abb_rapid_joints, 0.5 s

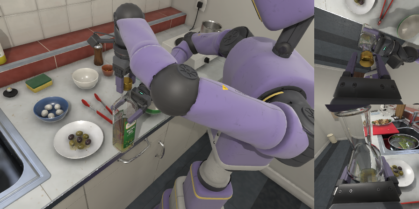R joints 36 63 -71 122 -37 -11 -87, 355 -63 225, 65 73 -21, 75 -67 0, 62. L joints 106 0 -90 73 -76 94 -140, 349 -70 334, -1 0 -100, -55 -83 0, 44. Torso joints 548. Camera 334 401 706, -12 -72 -68, -99 4 14
T_ROB_R: MoveAbsJ [36.4,62.6,-70.9,122.5,-37.5,-11.3,-87.2], vmax, fine, tool0;
T_ROB_R: g_MoveTo 61.7;
T_ROB_L: MoveAbsJ [105.8,0.1,-89.8,73.0,-75.9,94.2,-140.1], vmax, fine, tool0;
T_ROB_L: g_MoveTo 44.0;
Set_torso [548.0];

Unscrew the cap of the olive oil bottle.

T_ROB_R: MoveAbsJ [36.5,62.7,-71.0,122.6,-37.4,-11.3,-87.2], vmax, fine, tool0;
T_ROB_R: g_MoveTo 51.6;
T_ROB_L: MoveAbsJ [105.8,0.4,-89.7,73.5,-75.9,94.0,-139.9], vmax, fine, tool0;
T_ROB_L: g_MoveTo 0.0;
